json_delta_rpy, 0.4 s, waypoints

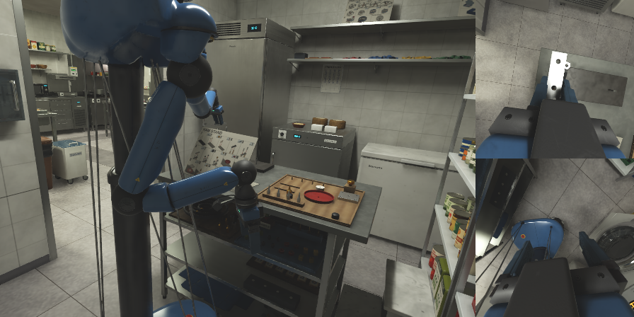R 269 -215 918, 15 0 -99, 8 -100 1, 94. L 292 918 1126, 31 35 -88, 75 -66 0, 29. Base. Camera 74 -943 1383, 18 95 -26, 98 -18 5

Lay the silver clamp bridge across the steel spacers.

{"right": {"position": {"x": -0.1, "y": -0.6, "z": -0.1}}, "left": {"position": {"x": 20.7, "y": -16.0, "z": -5.3}, "rotation": {"roll": 0.4, "pitch": -3.0, "yaw": -0.5}, "grip": 0.00}, "base": {"forward": -0.1, "left": 0.0, "turn_left": 0.0}}
